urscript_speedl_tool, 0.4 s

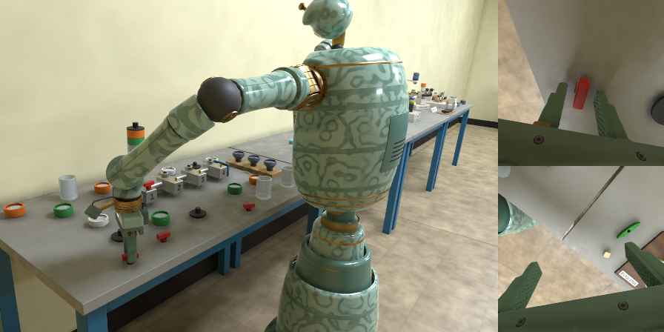R 325 221 1717, 0 100 0, -27 0 96, 110. L -268 513 854, 0 100 0, -46 0 89, 36. Base. Camera 542, 2 30 95, 100 -5 0

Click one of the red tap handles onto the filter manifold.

speedl(in_tool([0.000, 0.000, 0.000, 0.00, 0.00, 0.00]), a=5) # right
rq_move(0) # right
speedl(in_tool([0.000, 0.000, 0.006, 0.00, 0.00, 0.00]), a=5) # left
rq_move(171) # left
set_base([0.000, 0.000, 0.000])
